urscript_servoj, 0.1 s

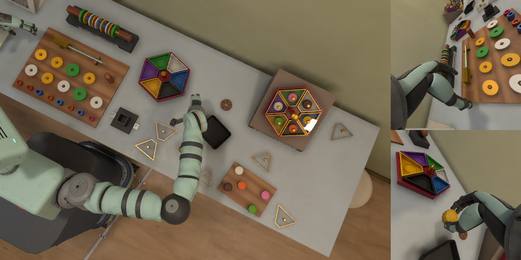R joints 91 99 -86 101 113 -45 14, 561 -397 113, 0 0 -100, 94 33 -1, 29, tips 13 17 104, 20 59 105, 5 59 105. L joints 49 91 -25 104 135 -75 -13, 511 335 148, 0 0 -100, -55 84 0, 68, tips 13 1 104, 20 -79 105, 6 -80 105. Torso joints 151. Base. Camera 304 -505 1279, 15 5 -99, 46 -89 2
servoj([1.5944, 1.7292, -1.5075, 1.7679, 1.9650, -0.7817, 0.2379]) # right
rq_move(163) # right
set_thumb([0.013, 0.017, 0.104]) # right
set_index([0.020, 0.059, 0.105]) # right
set_middle([0.005, 0.059, 0.105]) # right
servoj([0.8471, 1.5941, -0.4421, 1.8068, 2.3548, -1.3089, -0.2215]) # left
rq_move(41) # left
set_thumb([0.013, 0.001, 0.104]) # left
set_index([0.020, -0.079, 0.105]) # left
set_middle([0.006, -0.080, 0.105]) # left
set_torso([0.151])
set_base([0.000, 0.000, 0.0000])

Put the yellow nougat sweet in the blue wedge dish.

servoj([1.6493, 1.5673, -1.5167, 1.6563, 2.0596, -0.8129, 0.0992]) # right
rq_move(210) # right
set_thumb([0.013, 0.025, 0.103]) # right
set_index([0.020, 0.055, 0.104]) # right
set_middle([0.005, 0.056, 0.104]) # right
servoj([0.8468, 1.5944, -0.4415, 1.8061, 2.3566, -1.3093, -0.2227]) # left
rq_move(40) # left
set_thumb([0.013, 0.000, 0.104]) # left
set_base([0.000, 0.000, 0.0001])
